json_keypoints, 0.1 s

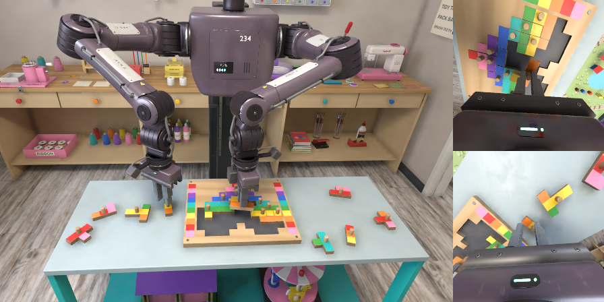R 460 -219 66, 1 0 -100, -57 -82 -1, 24. L 486 7 77, 0 0 -100, 98 18 0, 10. Base. Camera 1133 -96 651, -84 7 -53, 6 100 3
{"right": {"points": [459.3, -219.7, 186.1, 472.6, -201.1, 66.2, 447.2, -237.6, 66.0]}, "left": {"points": [486.3, 7.4, 196.5, 501.3, 10.0, 76.5, 471.4, 4.6, 76.6]}, "base": [0.0, 0.0, 0.000]}

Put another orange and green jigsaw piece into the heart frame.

{"right": {"points": [457.4, -276.3, 182.0, 466.7, -256.2, 61.9, 447.3, -296.3, 62.0]}, "left": {"points": [500.4, -32.3, 193.5, 509.9, -29.2, 73.5, 490.4, -35.3, 73.6]}, "base": [0.1, 0.2, 0.000]}
